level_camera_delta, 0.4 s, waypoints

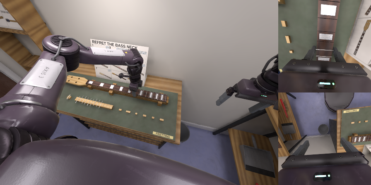R 379 372 200, 0 100 0, -96 0 27, 110. L -25 610 444, 0 100 1, 26 -1 97, 60. Base. Head 16 54. Camera 677, 0 81 58, 100 0 0

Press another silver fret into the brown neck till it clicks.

R500500502500500500500 L499510500500500500490 B500500500
